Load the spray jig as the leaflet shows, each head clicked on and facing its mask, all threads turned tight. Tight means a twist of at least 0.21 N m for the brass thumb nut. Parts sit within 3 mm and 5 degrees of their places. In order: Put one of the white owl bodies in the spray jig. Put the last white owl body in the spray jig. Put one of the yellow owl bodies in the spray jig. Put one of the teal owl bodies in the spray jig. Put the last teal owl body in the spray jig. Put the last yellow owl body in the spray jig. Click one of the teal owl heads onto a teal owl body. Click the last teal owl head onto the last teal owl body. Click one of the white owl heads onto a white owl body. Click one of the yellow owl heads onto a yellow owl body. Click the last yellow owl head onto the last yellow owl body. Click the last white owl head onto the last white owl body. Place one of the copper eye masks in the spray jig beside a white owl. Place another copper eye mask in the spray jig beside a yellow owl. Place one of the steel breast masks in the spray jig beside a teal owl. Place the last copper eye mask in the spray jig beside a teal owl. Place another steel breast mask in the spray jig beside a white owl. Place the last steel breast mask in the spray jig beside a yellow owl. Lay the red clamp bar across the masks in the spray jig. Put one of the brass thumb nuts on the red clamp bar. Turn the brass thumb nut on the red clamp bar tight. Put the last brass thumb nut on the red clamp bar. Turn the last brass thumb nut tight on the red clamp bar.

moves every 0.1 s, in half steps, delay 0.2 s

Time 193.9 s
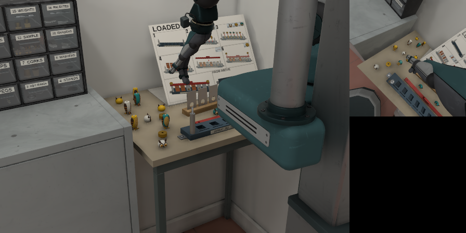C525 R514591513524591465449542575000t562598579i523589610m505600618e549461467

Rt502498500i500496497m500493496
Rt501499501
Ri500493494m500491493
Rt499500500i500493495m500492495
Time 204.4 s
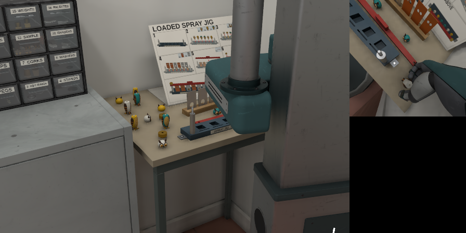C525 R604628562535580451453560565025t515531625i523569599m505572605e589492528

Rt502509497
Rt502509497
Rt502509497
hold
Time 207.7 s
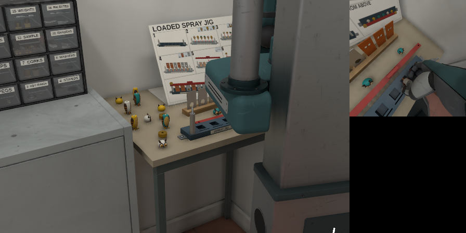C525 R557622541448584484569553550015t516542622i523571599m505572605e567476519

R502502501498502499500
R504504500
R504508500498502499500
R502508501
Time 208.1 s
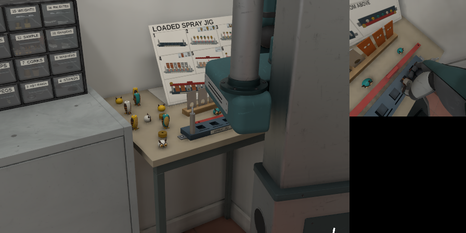C525 R558622541448584483569553549015t516542622i523571599m505572605e567476519

hold
R501502498
R503500497
R504500495
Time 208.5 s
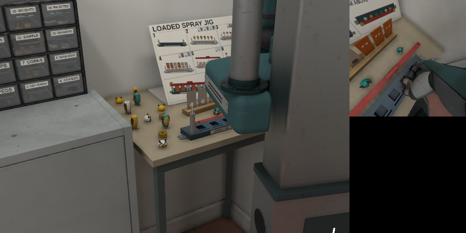C525 R558624541448583483569553548015t516542622i523571599m505572605e567477520

R501502498497500501500
R499504502494500499500
R499506506487500499500
R500508509482500501500
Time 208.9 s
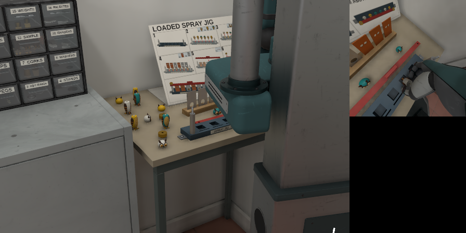C525 R558624540448583481569554547015t516542622i523571599m505572605e568478521

R500510511478500499500
R499510513478500499500
R499506508487500501500
hold
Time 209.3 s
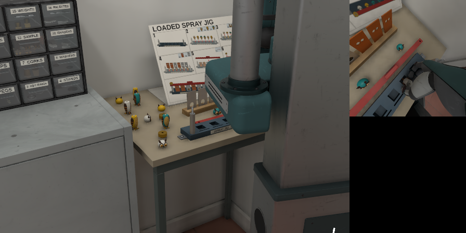C525 R558626542448580471569560540015t516542622i523571599m505572605e567480522

R500500500
R500500500500500500500
Rt501496500i500499500
Rt502496500
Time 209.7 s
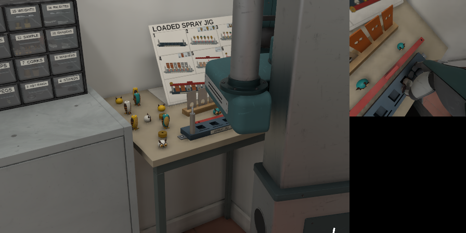C525 R558626542448579468570561538015t516542622i523571599m505572605e567481524

Rt502495500
Rt502496500
Rt500499501i500501500
Rt498497502
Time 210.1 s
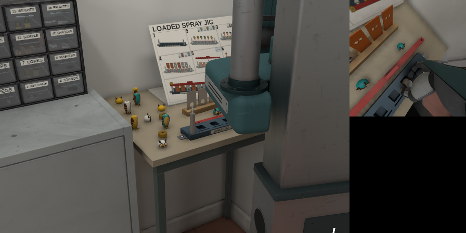C525 R558626542448579468570561538019t518537622i523570599m505572605e567481524

Rt497497502
Rt498496501
Rt499497501
Rt499497500
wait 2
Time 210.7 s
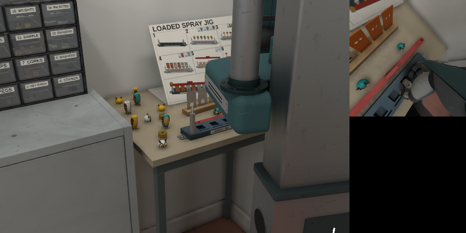C525 R558626542448579468570561538026t515531624i523571599m505572605e567481524

Rt500507499
Rt500509498
Rt501509498
Rt501509497
Rt501508497
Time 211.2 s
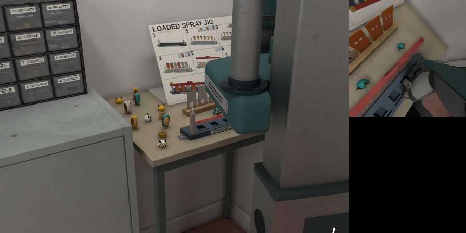C525 R558626542448579468570561538019t515537623i523571599m505572605e567481524

Rt501508497
Rt501508497
hold
hold
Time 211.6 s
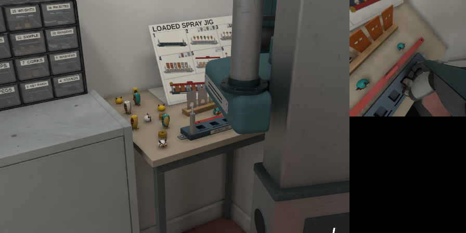C525 R558626542448579468570561538015t516542621i523572599m505572605e567481524

R503502499506494501500
R503502497511490500500
R502502496509492500500
hold
hold
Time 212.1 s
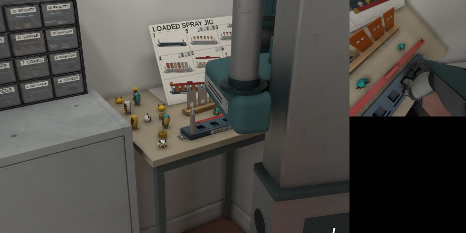C525 R558626542449580469568560542015t516542621i523572599m505572605e568481523

hold
Rt501495500
Rt502496500
Rt502495500
hold
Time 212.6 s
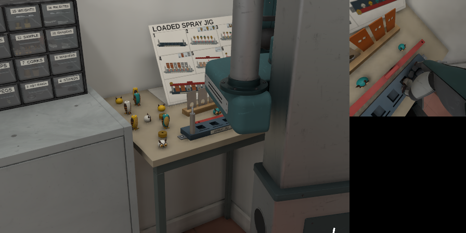C525 R558626542449581470568559544016t516541621i523572599m505572605e568481523

Rt499497502i500501500
Rt498497502
Rt498496502
Rt498496501
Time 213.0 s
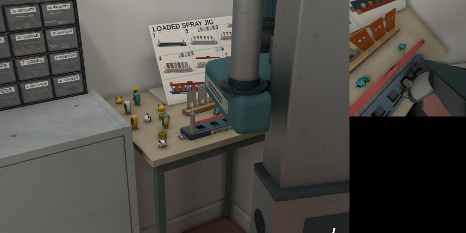C525 R558626542449581470568559544021t518536622i523572599m505572605e568481523

hold
Rt499497501
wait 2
R504484502
R505466504500502500500
R497456503500504500500
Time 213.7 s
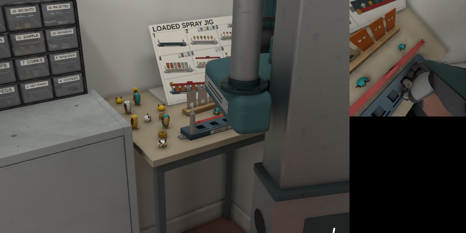C525 R558626542449581470568559544027t515530624i523572599m505572605e568480522

R479456502500504500500
R449464506500508500500
R423472512499512502500
R404476514497516501500
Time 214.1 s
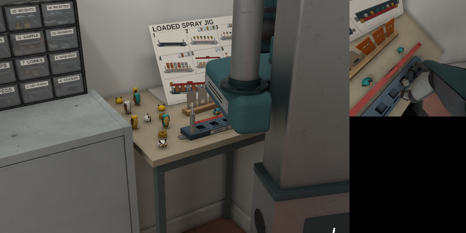C525 R557619543448581471568559543027t515530625i523572599m505572605e567474517

R395476515497518501500
R391480515499518502500
R391484515500520500500
R391490515499522502500
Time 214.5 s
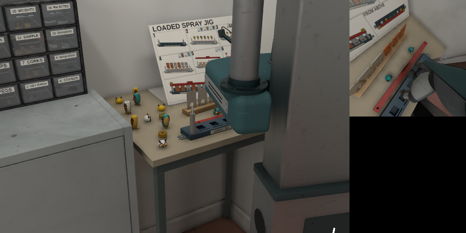C525 R536612546445580477573560533027t515530625i523572599m505572605e552471512

R391492515500524500500
R391494515498526499500
R391494515498528499500
R391494515500528500500
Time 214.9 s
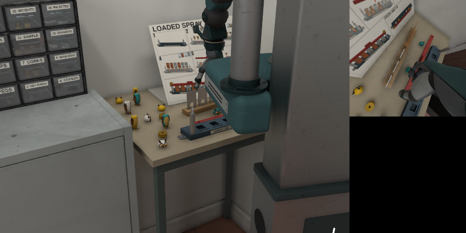C525 R513610549441580486577560521027t515530625i523572599m505572605e540474509

R391494515500530500500
R391500513500532500500
R390506512500532500500
R391516513500532500500
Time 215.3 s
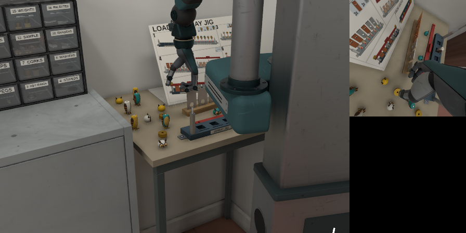C525 R490609553440580497580560503027t515530625i523572599m505572605e528479508

R393524514500534500500
R398532514500534500500
R405534512502532501500
R424528508502526501500
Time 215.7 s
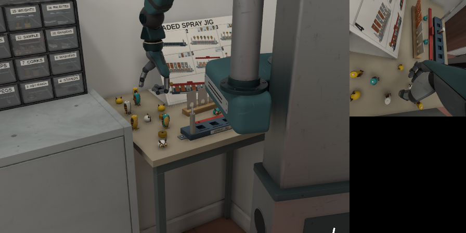C525 R467613556442580511579559484027t515530625i523572599m505572605e516491509

R449520506502518501500
R474508504
R493502501
hold
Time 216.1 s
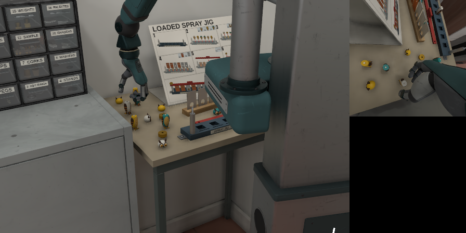C525 R453619558444580521575559471027t515530625i523572599m505572605e509500509

R503500499500500500500
R500502500
R500512500
R500526500
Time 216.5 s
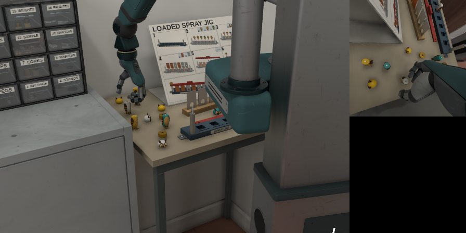C525 R453619558444580521575560471027t515530625i523572599m505572605e509500509

R500534500
R499534502502500501500
R497530501
R497522503
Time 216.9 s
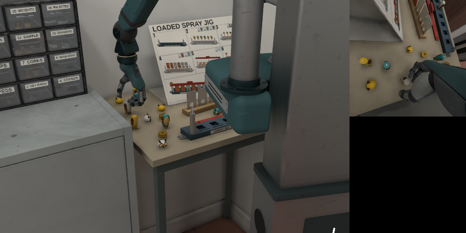C525 R453624558444580521575560471027t515530625i523572599m505572605e507504510

R497512501500500500500
hold
hold
hold
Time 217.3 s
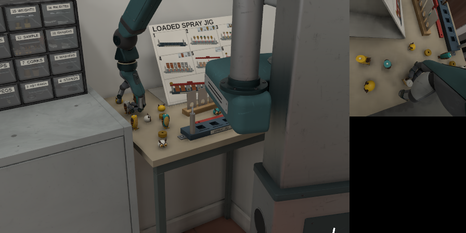C525 R452628558444580522574560471027t515530625i523572599m505572605e507507510

Rt500507499
Rt500510498
Rt500510497
Rt501509497
Rt502509497
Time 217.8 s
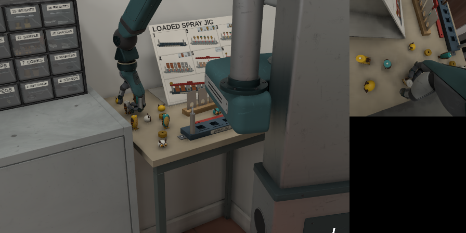C525 R452628558444580522574560471020t515537623i523572599m505572605e507507510

Rt502509497
Rt502508497
Rt501507497
Rt501508496
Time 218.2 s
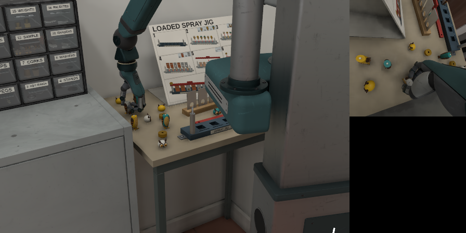C525 R452628558444580522574560471010t517547620i523572599m505572605e507507510

Rt500509496
Rt500509496
Rt500509495i500499500
R503500499500498500500t500509495
R511492494500490500500
R523480488502476501500
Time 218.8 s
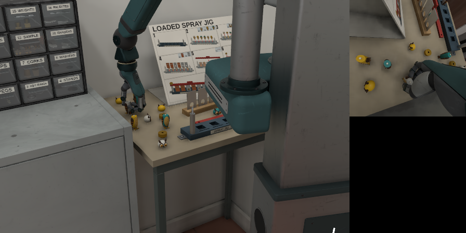C525 R452628558444580522574560471009t517549619i523573599m505573605e507507510

R542474479503454503500
R559474471505434504500
R569476467505426502500
R567480466504424500500
